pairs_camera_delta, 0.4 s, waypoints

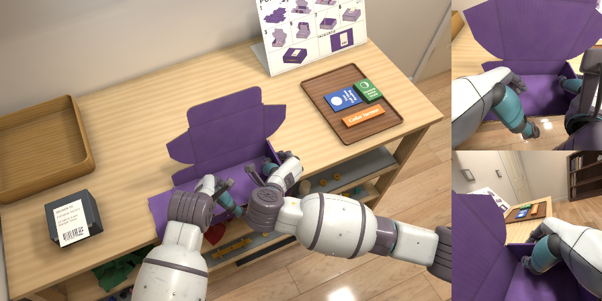R 138 29 1128, -25 -25 94, 93 -32 17, 7, tips 22 46 151, 30 74 153, 6 75 153. L 22 139 1051, 62 38 68, 47 52 -71, 98, tips 21 1 153, 30 -117 155, 6 -118 155. Base. Camera 1808, -5 -54 -84

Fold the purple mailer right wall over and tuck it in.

R: position x=-1 y=-3 z=-1 rotation rx=-0.1 ry=-0.1 rz=-0.1 grip=-7 thumb thumb_x=+2 thumb_y=+22 thumb_z=-9 index index_x=-1 index_y=-17 index_z=-6 middle middle_x=+1 middle_y=-10 middle_z=-4 | L: position x=+1 y=+9 z=+11 rotation rx=-2.4 ry=+1.1 rz=-0.7 grip=+6 thumb thumb_x=+0 thumb_y=-1 thumb_z=+0 index index_x=+0 index_y=+0 index_z=+0 middle middle_x=-6 middle_y=-12 middle_z=+1 | base forward=+0 left=+0 turn_left=+0.0
